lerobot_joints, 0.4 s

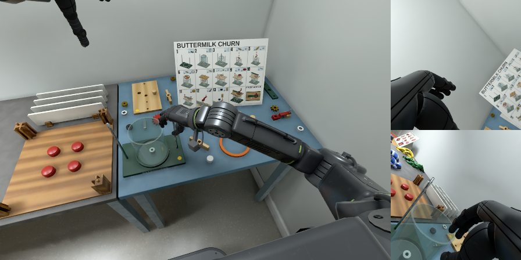R joints 34 38 -48 120 34 -50 24, 497 -29 205, 26 31 -91, 70 59 40, 28, tips 12 19 105, 20 59 105, 5 60 105, -9 34 55, -18 33 49. L joints 128 47 -99 115 77 -50 52, 526 68 521, 37 -21 -91, -78 46 -42, 81, tips 13 10 103, 18 -89 104, 3 -90 105, -11 -90 102, -24 -88 86. Torso joints 774. Base. Camera 127 -18 657, 60 -15 -79, -25 -97 0
{"right_j1.pos": 33.6, "right_j2.pos": 38.1, "right_j3.pos": -48.3, "right_j4.pos": 120.5, "right_j5.pos": 34.5, "right_j6.pos": -50.1, "right_j7.pos": 24.2, "right_grip.pos": 34, "right_thumb_x.pos": 12.2, "right_thumb_y.pos": 19.2, "right_thumb_z.pos": 104.8, "right_index_x.pos": 19.8, "right_index_y.pos": 59.3, "right_index_z.pos": 105.3, "right_middle_x.pos": 4.9, "right_middle_y.pos": 59.7, "right_middle_z.pos": 105.3, "right_ring_x.pos": -8.7, "right_ring_y.pos": 34.3, "right_ring_z.pos": 54.6, "right_little_x.pos": -18.2, "right_little_y.pos": 32.8, "right_little_z.pos": 49.1, "left_j1.pos": 127.7, "left_j2.pos": 47.0, "left_j3.pos": -98.6, "left_j4.pos": 114.6, "left_j5.pos": 76.6, "left_j6.pos": -50.3, "left_j7.pos": 51.6, "left_grip.pos": 100, "left_thumb_x.pos": 12.6, "left_thumb_y.pos": 10.3, "left_thumb_z.pos": 103.3, "left_index_x.pos": 17.7, "left_index_y.pos": -89.0, "left_index_z.pos": 104.2, "left_middle_x.pos": 3.3, "left_middle_y.pos": -89.5, "left_middle_z.pos": 105.2, "left_ring_x.pos": -10.5, "left_ring_y.pos": -90.1, "left_ring_z.pos": 102.1, "left_little_x.pos": -23.6, "left_little_y.pos": -87.9, "left_little_z.pos": 85.7, "t1.pos": 773.8, "forward.pos": 0.0, "left.pos": 0.0, "turn_left.pos": 0.0}

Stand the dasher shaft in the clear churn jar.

{"right_j1.pos": 27.0, "right_j2.pos": 55.1, "right_j3.pos": -37.7, "right_j4.pos": 122.6, "right_j5.pos": 48.7, "right_j6.pos": -46.7, "right_j7.pos": 30.6, "right_grip.pos": 35, "right_thumb_x.pos": 12.3, "right_thumb_y.pos": 18.8, "right_thumb_z.pos": 104.8, "right_index_x.pos": 19.8, "right_index_y.pos": 59.5, "right_index_z.pos": 105.2, "right_middle_x.pos": 4.9, "right_middle_y.pos": 59.9, "right_middle_z.pos": 105.3, "right_ring_x.pos": -8.8, "right_ring_y.pos": 34.3, "right_ring_z.pos": 54.3, "right_little_x.pos": -18.2, "right_little_y.pos": 32.8, "right_little_z.pos": 49.2, "left_j1.pos": 127.7, "left_j2.pos": 47.0, "left_j3.pos": -98.6, "left_j4.pos": 114.6, "left_j5.pos": 76.6, "left_j6.pos": -50.2, "left_j7.pos": 51.5, "left_grip.pos": 100, "left_thumb_x.pos": 12.6, "left_thumb_y.pos": 10.3, "left_thumb_z.pos": 103.3, "left_index_x.pos": 17.8, "left_index_y.pos": -89.0, "left_index_z.pos": 104.3, "left_middle_x.pos": 3.3, "left_middle_y.pos": -89.5, "left_middle_z.pos": 105.2, "left_ring_x.pos": -10.6, "left_ring_y.pos": -90.1, "left_ring_z.pos": 102.1, "left_little_x.pos": -23.7, "left_little_y.pos": -87.9, "left_little_z.pos": 85.7, "t1.pos": 773.9, "forward.pos": 0.1, "left.pos": -0.1, "turn_left.pos": 0.0}
